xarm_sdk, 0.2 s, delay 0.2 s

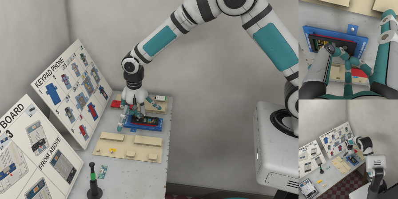R 614 -77 794, -2 -8 -100, 83 -55 3, 6, tips 0 -10 132, 103 -34 137, 7 9 133, -7 9 133, -103 -34 137. Camera 332 740 1439, 22 -81 -55, -95 -29 5
arm.set_servo_cartesian([613.8, -76.9, 793.9, 178.5, 4.5, 56.5])
arm.set_gripper_position(31)
arm.move_thumb(0.0, -10.1, 132.1)
arm.move_index(103.5, -33.9, 136.9)
arm.move_middle(6.8, 8.7, 132.6)
arm.move_ring(-7.0, 9.1, 132.7)
arm.move_little(-103.1, -33.8, 137.5)

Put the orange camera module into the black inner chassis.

arm.set_servo_cartesian([615.1, -76.0, 786.2, 179.0, 4.6, 56.1])
arm.set_gripper_position(18)
arm.move_thumb(0.0, -9.8, 131.5)
arm.move_index(104.0, -33.9, 136.3)
arm.move_middle(5.8, 8.3, 131.7)
arm.move_ring(-6.0, 8.3, 131.9)
arm.move_little(-108.0, -34.8, 133.1)
